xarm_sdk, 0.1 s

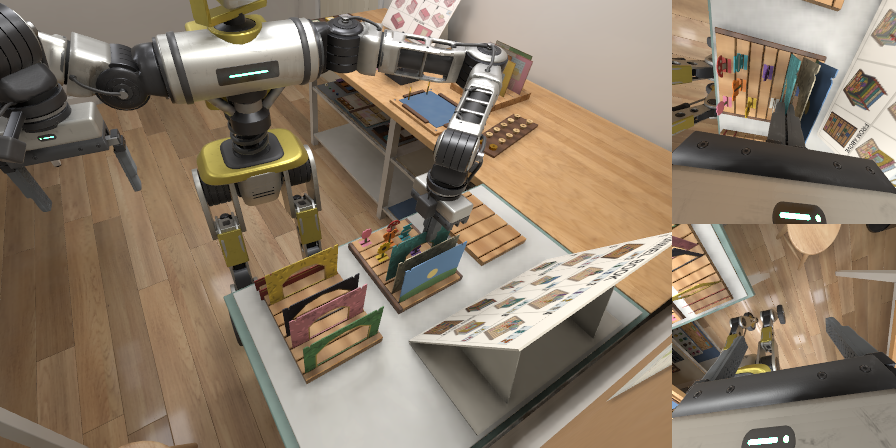R 298 -286 340, 0 0 -100, 0 -100 0, 110. L 421 266 146, 0 0 -100, 99 13 0, 1. Base. Camera 795 -110 700, -62 27 -73, 38 92 2
right.set_servo_cartesian([298.1, -285.8, 339.9, -180.0, -0.1, 0.0])
right.set_gripper_position(850)
left.set_servo_cartesian([420.9, 266.2, 145.7, -179.9, -0.1, 97.3])
left.set_gripper_position(5)
base.move(0.0, 0.0, 0.0)

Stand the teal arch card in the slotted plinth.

right.set_servo_cartesian([298.1, -285.7, 339.7, -179.9, 0.0, 0.0])
left.set_servo_cartesian([420.9, 265.3, 143.6, -179.9, -0.1, 97.3])
left.set_gripper_position(3)
base.move(-0.2, 0.0, 0.0)
